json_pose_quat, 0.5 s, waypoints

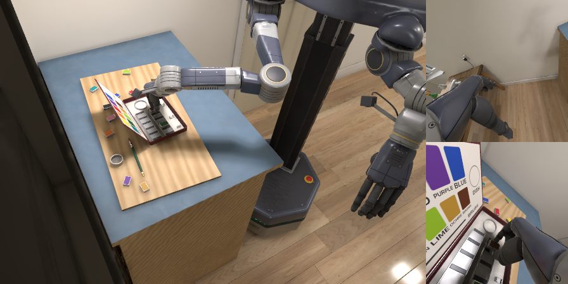R 435 -418 37, 0 0 -100, -46 -89 0, 5, tips 15 33 124, 15 61 125, 7 45 63, -10 42 56, -22 42 51. L 538 281 247, 0 0 -100, -100 0 0, 96, tips 15 12 123, 21 -106 124, 4 -106 125, -13 -107 122, -28 -104 102. Base. Camera 1093 145 877, -58 -28 -76, -51 86 8
{"right": {"position": [0.435, -0.418, 0.037], "rotation": [0.002, 0.972, -0.236, -0.001], "gripper": 0.005, "thumb": [0.015, 0.033, 0.124], "index": [0.015, 0.061, 0.125], "middle": [0.007, 0.045, 0.063], "ring": [-0.010, 0.042, 0.056], "little": [-0.022, 0.042, 0.051]}, "left": {"position": [0.538, 0.281, 0.247], "rotation": [0.001, 0.707, -0.707, 0.000], "gripper": 0.096, "thumb": [0.015, 0.012, 0.123], "index": [0.021, -0.106, 0.124], "middle": [0.004, -0.106, 0.125], "ring": [-0.013, -0.107, 0.122], "little": [-0.028, -0.104, 0.102]}, "base": [0.000, 0.000, 0.000]}

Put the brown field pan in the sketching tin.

{"right": {"gripper": 0.000, "thumb": [0.015, 0.032, 0.124], "index": [0.015, 0.060, 0.125], "middle": [0.007, 0.044, 0.063], "ring": [-0.010, 0.043, 0.056]}, "left": {"position": [0.537, 0.282, 0.247]}}
